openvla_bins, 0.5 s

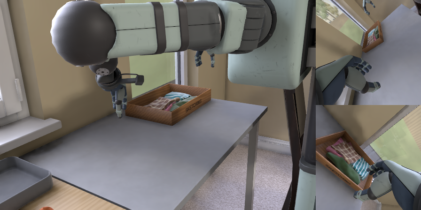R 207 -179 1299, 7 95 32, -76 -15 63, 60, tips 12 3 104, 18 76 105, 3 76 105, -11 77 103. L -105 15 855, 5 91 41, -3 42 -91, 40, tips 12 -13 104, 18 -66 105, 3 -65 106, -10 -66 102. Base. Camera 1223, -4 -94 -33

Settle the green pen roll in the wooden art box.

128 128 128 128 128 128 255 128 121 127 128 135 127 128 135 128 128 136 128 128 128 128 128 128 128 126 128 128 128 128 128 128 128 128 128 128 128 128 128 128 128
